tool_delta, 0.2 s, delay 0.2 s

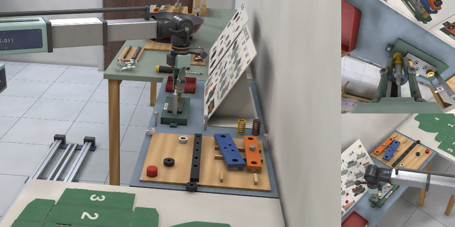R 53 615 1687, 0 100 0, 42 0 -91, 24. Camera 1487, 2 39 92, 100 -4 0

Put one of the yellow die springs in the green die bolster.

R500500505500500500510
